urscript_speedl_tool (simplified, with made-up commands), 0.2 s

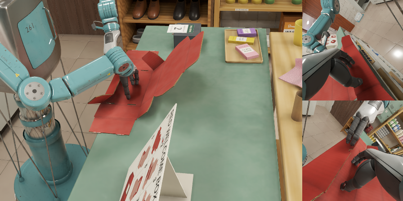R -136 813 1111, 6 100 -1, 20 -1 98, 73, tips 16 1 124, 20 89 125, 4 90 125. L -188 776 1219, 28 96 -4, 14 0 99, 52, tips 15 -13 125, 21 -81 125, 3 -79 125. Base. Camera 1690, -5 62 78, 100 7 0

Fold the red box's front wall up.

right: speedl(in_tool([0.000, 0.000, 0.000, 0.00, 0.00, 0.00]), a=5)
right: rq_move(68)
right: set_thumb([0.000, 0.000, 0.000])
right: set_index([0.000, 0.000, 0.000])
right: set_middle([0.000, 0.000, 0.000])
left: speedl(in_tool([-0.045, -0.001, 0.118, 0.00, 0.34, 0.00]), a=5)
left: rq_move(116)
left: set_thumb([0.000, 0.000, 0.000])
left: set_index([0.000, 0.000, 0.000])
left: set_middle([0.000, -0.005, -0.005])
set_base([0.000, 0.000, 0.00])
